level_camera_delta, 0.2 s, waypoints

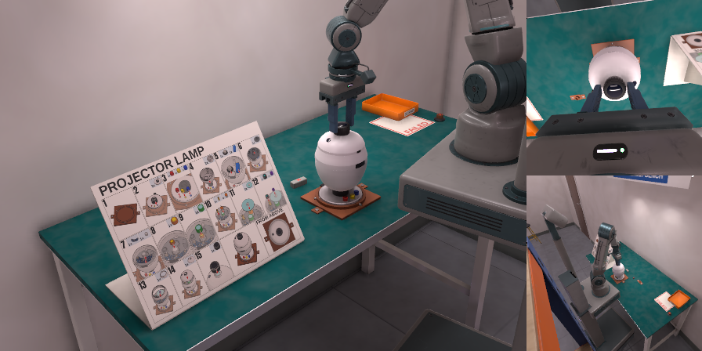R 163 575 1294, 0 100 1, -77 0 -63, 47. Base. Camera 790, -2 48 88, 100 5 0

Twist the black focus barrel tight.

R500500500500501500498 B500500500
